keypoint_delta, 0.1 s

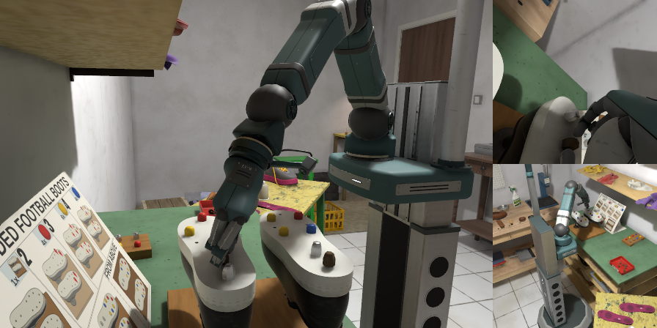R -34 222 457, -30 95 7, -22 0 -97, 12, tips 19 28 108, 18 65 109, 6 44 64. Base. Camera 409, 0 19 98, 100 -1 0

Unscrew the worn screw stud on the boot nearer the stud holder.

R500500500502501504500501495t499500499i499501499m500500506
